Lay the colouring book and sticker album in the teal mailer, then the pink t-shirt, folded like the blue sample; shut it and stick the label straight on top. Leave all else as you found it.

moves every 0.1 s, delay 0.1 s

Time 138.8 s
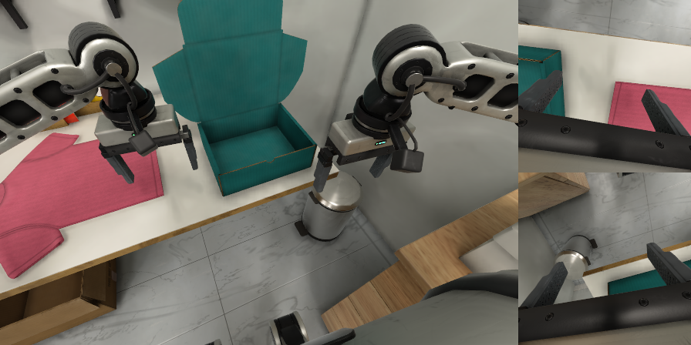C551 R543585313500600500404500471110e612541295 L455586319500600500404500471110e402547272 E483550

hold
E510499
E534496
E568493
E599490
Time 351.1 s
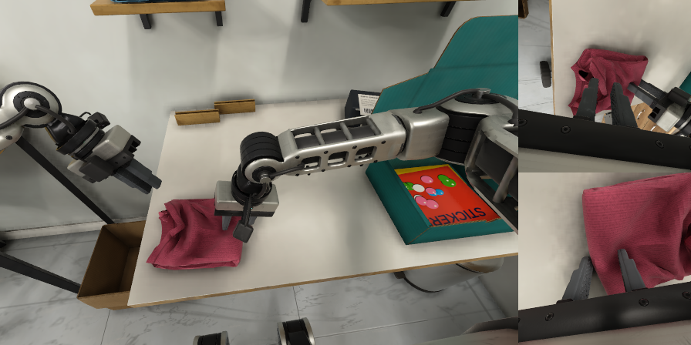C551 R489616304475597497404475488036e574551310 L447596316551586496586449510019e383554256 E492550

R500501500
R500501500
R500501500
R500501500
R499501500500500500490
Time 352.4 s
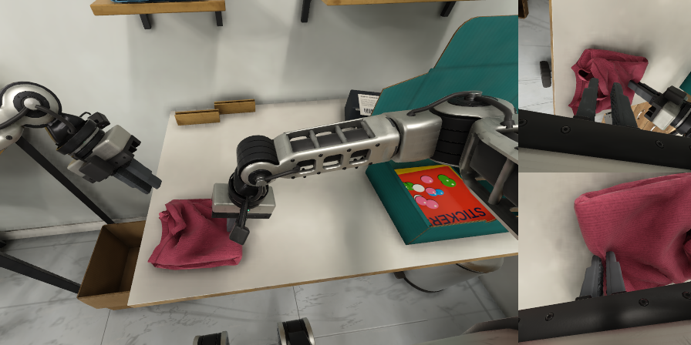C551 R487617304475597497404475488007e572552310 L447596316551586496586449510019e383554256 E492550

R498502500
hold
hold
R500501500
hold
R500502500
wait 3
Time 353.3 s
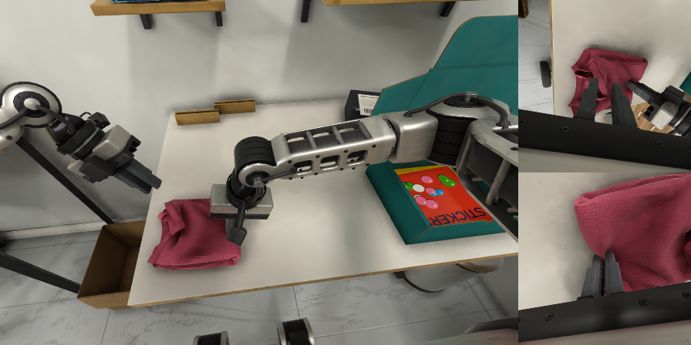C551 R486618304475597497404474488004e571553310 L447596316551586496586449510019e383554256 E492550

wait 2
R501499500 L500499499501501500500
R503497500 L501498498502503500500
R504494501500500501500 L501496497503504500500
R505492501 L501495496504505500500
R506490501499500501500 L502495495505506499500
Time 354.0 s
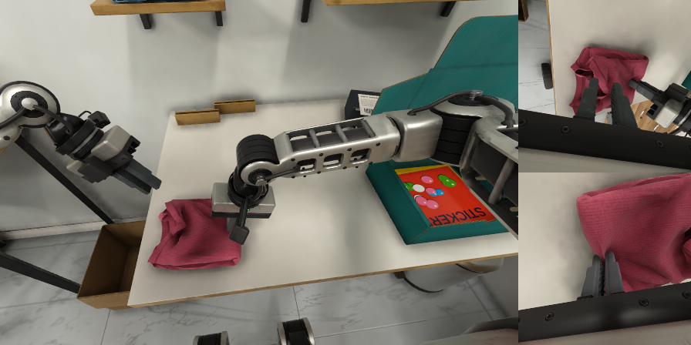C551 R487616304474597497404474488004e573552310 L447595316551586497586449506019e383553255 E492550

R507489501499500501500 L503494495506507499503
R508487501500500502500 L503493494507508500500
R509486502 L502493493507509500500
R510486502500499500500 L503493493507509499500
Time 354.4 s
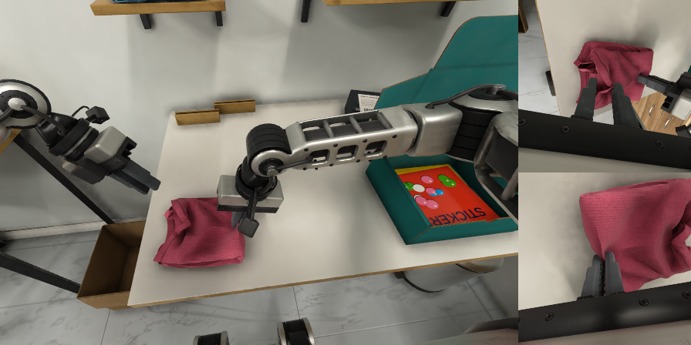C551 R490611305472596497405472488004e577549309 L448592313551586499586449492022e381552253 E492550

R511486502 L503492493507509499500
R511486503500499499500 L503492492508509499500
R511486503500498499500 L504492492508510499503
R511486503 L503493493508510499500
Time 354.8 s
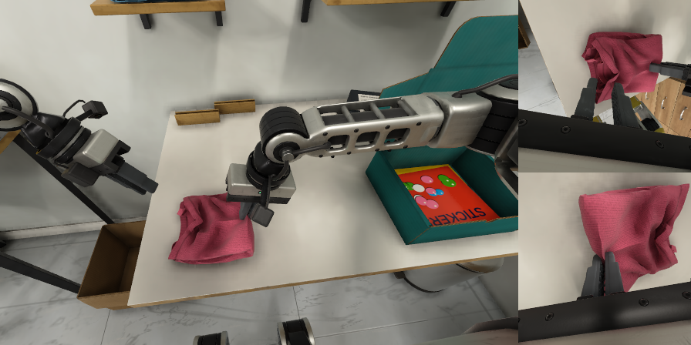C551 R495605306472596496405472487004e582546308 L450589310552585502583450474022e379551250 E492550

R511486504500499499500 L503493493508509499500
R511487504500498499500 L504493492507509499500
R512487504500498499500 L504493492507510499504
R512487504500499499500 L504494492507510499500
